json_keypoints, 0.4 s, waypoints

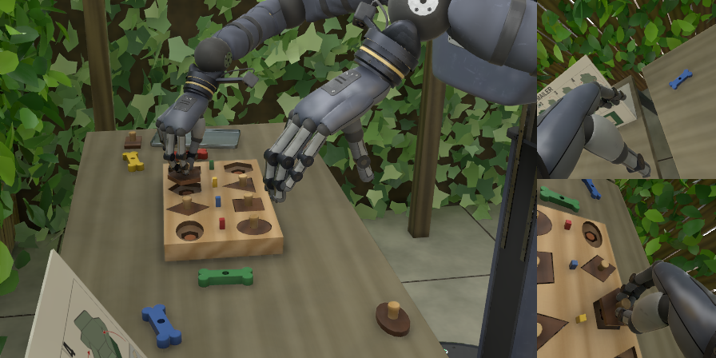R 587 -225 83, 5 1 -100, 81 58 5, 6, tips 15 35 124, 23 58 125, 6 56 124, -10 42 56, -22 42 51. L 581 309 271, 0 0 -100, -100 9 0, 96, tips 15 12 123, 21 -106 124, 4 -106 125, -13 -107 122, -28 -104 102. Base. Camera 933 959 594, -37 -84 -40, -92 40 1
{"right": {"points": [580.2, -225.8, 202.5, 576.0, -232.5, 82.1, 597.5, -217.2, 83.4], "thumb": [15.2, 35.5, 123.9], "index": [23.4, 57.5, 125.0], "middle": [5.6, 56.2, 124.5], "ring": [-9.9, 42.4, 55.9], "little": [-22.1, 41.7, 50.7]}, "left": {"points": [580.8, 309.5, 391.2, 522.8, 314.6, 271.4, 638.3, 304.3, 271.1], "thumb": [15.1, 12.0, 123.1], "index": [21.1, -105.7, 124.2], "middle": [4.0, -106.2, 125.3], "ring": [-12.5, -106.9, 121.6], "little": [-28.1, -104.4, 102.2]}, "base": [0.0, 0.0, 0.000]}

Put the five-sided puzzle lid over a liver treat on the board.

{"right": {"points": [580.1, -227.1, 197.9, 578.5, -232.1, 77.6, 594.7, -220.5, 78.6], "thumb": [16.6, 44.5, 121.0], "index": [22.7, 53.5, 123.9], "middle": [6.2, 52.0, 123.2], "ring": [-10.0, 42.6, 55.8], "little": [-21.4, 41.9, 51.4]}, "left": {"points": [580.6, 309.0, 391.7, 522.7, 313.6, 271.8, 638.3, 304.2, 271.7]}, "base": [-0.1, 0.0, 0.000]}
